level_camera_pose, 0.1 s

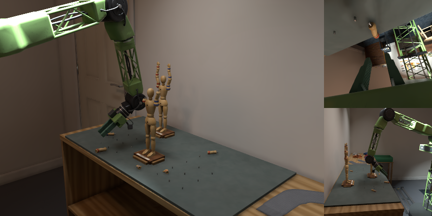R -294 543 1412, -70 64 -32, 45 4 -89, 35. Base. Camera 1487, 0 28 96, 100 -1 0
R426636603430564468545504411035 B500500500

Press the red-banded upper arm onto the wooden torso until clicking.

R425645602430564469542501409035
